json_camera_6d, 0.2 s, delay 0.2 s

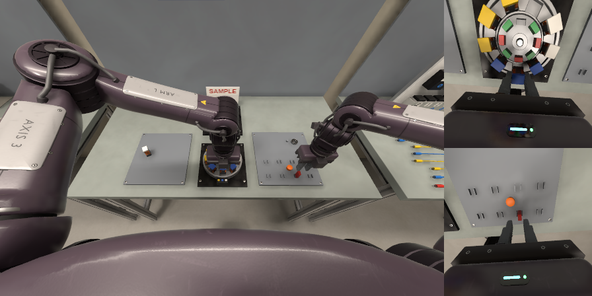R 317 76 588, 0 57 82, 100 0 0, 23. L 5 78 597, 0 56 83, 100 0 0, 25. Base. Head 0 55. Camera 610, 0 -56 -83
{"right": {"position": [0.317, 0.076, 0.588], "rotation": [-0.002, -0.820, 0.572, 1.000, -0.003, 0.000], "gripper": 0.023}, "left": {"position": [0.005, 0.078, 0.597], "rotation": [0.006, -0.827, 0.563, 1.000, 0.004, -0.004], "gripper": 0.025}, "base": [0.000, 0.000, 0.000], "head": [0.000, 0.967]}

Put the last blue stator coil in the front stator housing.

{"right": {"position": [0.324, 0.089, 0.605], "rotation": [0.012, -0.824, 0.567, 1.000, 0.008, -0.009], "gripper": 0.023}, "left": {"position": [0.004, 0.080, 0.600], "rotation": [0.006, -0.828, 0.561, 1.000, 0.004, -0.004], "gripper": 0.000}, "base": [0.000, 0.000, 0.000], "head": [0.001, 0.967]}
